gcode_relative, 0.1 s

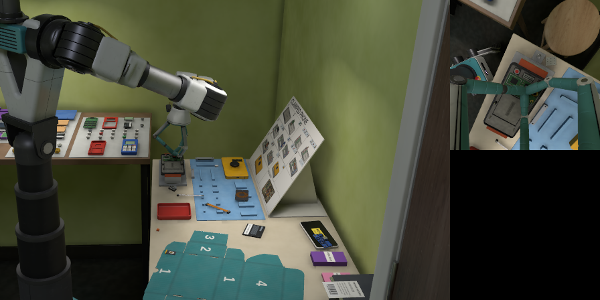R 535 -84 834, -9 10 -99, 61 -78 -13, 0, tips 0 -3 167, 5 3 167, -6 2 167. Base. Camera -913 -1261 1677, 77 50 -39, 56 -82 4

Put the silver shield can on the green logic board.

G91 G1 X1.1 Y-0.2 Z2.9 A-0.3 B-0.3 C-0.2 S0.0
M100 (thumb) 0.0 -5.9 2.0
M100 (index) 6.5 3.9 2.9
M100 (middle) -6.5 3.9 2.9
